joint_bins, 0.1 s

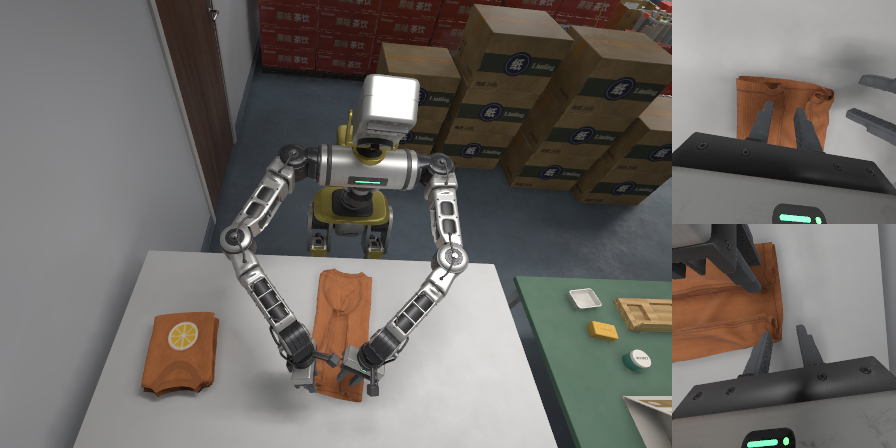R joints 77 30 -86 68 85 -64 -50, 594 -140 888, 22 26 -94, 98 -8 21, 35. L joints 78 4 -95 49 92 -56 28, 583 -44 855, 17 -35 -92, -29 -91 29, 30. Torso joints 424. Base. Camera 838 -182 1892, -62 9 -78, 2 99 10

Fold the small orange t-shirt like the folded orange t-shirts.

128 128 128 128 128 128 128 81 129 133 131 131 131 124 115 69 128 128 128 128
